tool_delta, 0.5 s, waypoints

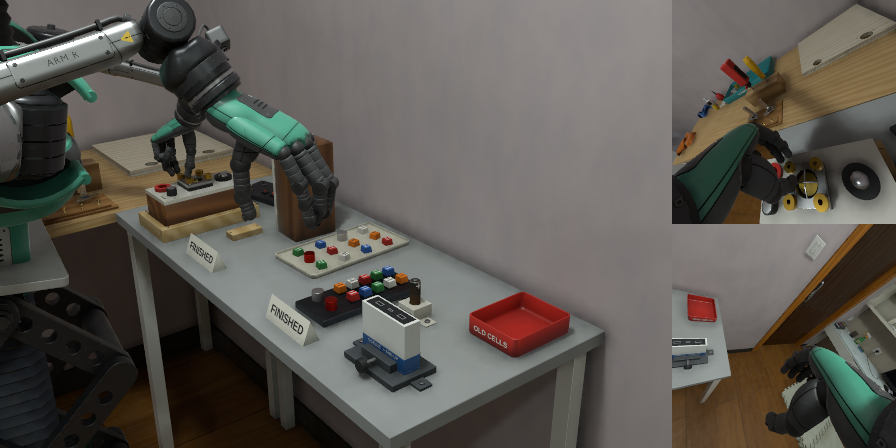R -67 302 767, 1 100 -1, 98 -1 -19, 60, tips 15 9 124, 21 84 125, 4 84 125, -12 85 122, -27 87 109. L -357 525 1588, 0 100 0, 84 0 -54, 24, tips 15 -27 125, 24 -66 125, 7 -66 125, -10 -40 66, -21 -39 60. Base. Camera 645, -1 39 92, 100 3 0

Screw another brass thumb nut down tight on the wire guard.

R500500500500500500501t500499500i500500500m500500500r500500500l500500500 L500499503500500500489t500494500i500504500m500505500r500500500l500500500 B500500500
